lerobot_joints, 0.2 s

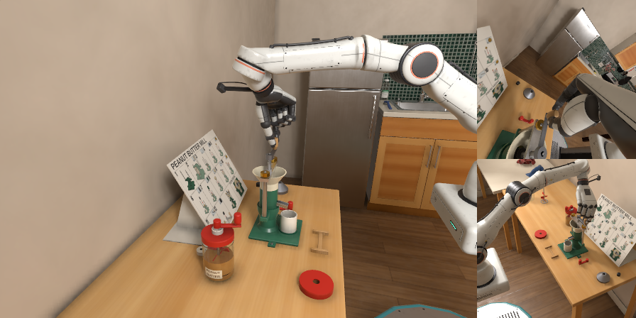R joints -13 49 46 -90 138 53, 706 9 296, -16 -7 -98, -15 -98 10, 6, tips 22 47 177, 23 84 178, 10 64 89, -14 61 80, -31 59 72. Torso joints 545. Base. Camera 545 945 568, 28 -90 -34, -96 -29 -1
{"j1.pos": -13.2, "j2.pos": 48.8, "j3.pos": 45.8, "j4.pos": -89.7, "j5.pos": 137.6, "j6.pos": 52.8, "grip.pos": 4, "thumb_x.pos": 22.1, "thumb_y.pos": 46.9, "thumb_z.pos": 176.7, "index_x.pos": 22.6, "index_y.pos": 84.1, "index_z.pos": 178.2, "middle_x.pos": 9.6, "middle_y.pos": 64.0, "middle_z.pos": 88.9, "ring_x.pos": -14.2, "ring_y.pos": 61.0, "ring_z.pos": 79.5, "little_x.pos": -31.2, "little_y.pos": 59.3, "little_z.pos": 72.0, "t1.pos": 545.0, "forward.pos": 0.0, "left.pos": 0.0, "turn_left.pos": 0.0}

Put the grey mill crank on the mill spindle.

{"j1.pos": -12.9, "j2.pos": 49.1, "j3.pos": 45.5, "j4.pos": -90.0, "j5.pos": 138.5, "j6.pos": 52.0, "grip.pos": 0, "thumb_x.pos": 23.9, "thumb_y.pos": 61.8, "thumb_z.pos": 172.5, "index_x.pos": 24.5, "index_y.pos": 70.9, "index_z.pos": 174.0, "middle_x.pos": 9.6, "middle_y.pos": 64.0, "middle_z.pos": 88.8, "ring_x.pos": -14.9, "ring_y.pos": 60.8, "ring_z.pos": 79.5, "little_x.pos": -30.6, "little_y.pos": 59.3, "little_z.pos": 71.9, "t1.pos": 545.0, "forward.pos": -0.1, "left.pos": 0.0, "turn_left.pos": 0.0}
